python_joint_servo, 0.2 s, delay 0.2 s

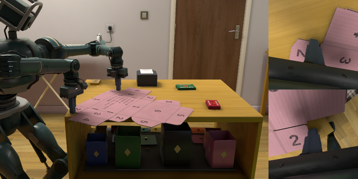R joints 102 21 -102 108 -82 82 -93, 385 -38 12, 0 -4 -100, -4 -100 4, 0. L joints 83 71 -80 111 -95 96 -54, 416 357 16, 2 7 -100, 100 -5 2, 0. Torso joints 278. Base. Camera 1134 -1021 483, -39 87 -29, 91 41 0
right.servo_j([1.778, 0.368, -1.772, 1.885, -1.424, 1.436, -1.616])
right.gripper.move(0.000)
left.servo_j([1.447, 1.240, -1.393, 1.931, -1.658, 1.674, -0.941])
left.gripper.move(0.000)
torso.move(0.278)
base.move(0.000, 0.000, 0.000)

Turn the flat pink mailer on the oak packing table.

right.servo_j([1.768, 0.397, -1.774, 1.882, -1.454, 1.436, -1.805])
left.servo_j([1.419, 1.371, -1.374, 2.144, -1.613, 1.672, -0.693])
